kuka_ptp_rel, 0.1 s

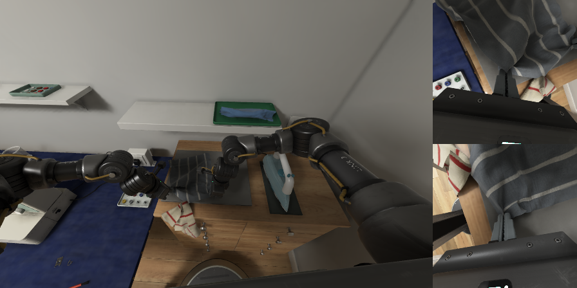R joints 77 13 -103 103 -61 -17 -88, 443 -14 892, 4 27 -96, 99 -13 0, 2. L joints 74 42 -101 119 -53 -32 -67, 468 178 905, 30 -28 -91, -68 -73 0, 2. Torso joints 826. Base. Head -5 45. Camera 131 -7 1524, 70 -6 -71, -9 -100 0

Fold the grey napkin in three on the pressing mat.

R: PTP_REL {A1 -0.04, A2 0.06, A3 -0.01, A4 0.17, A5 -0.02, A6 -0.15, A7 0.22}
R: GRIP(2.8)
L: PTP_REL {A1 0.03, A2 -0.54, A3 -0.25, A4 0.34, A5 -1.15, A6 -0.94, A7 2.96}
L: GRIP(3.1)
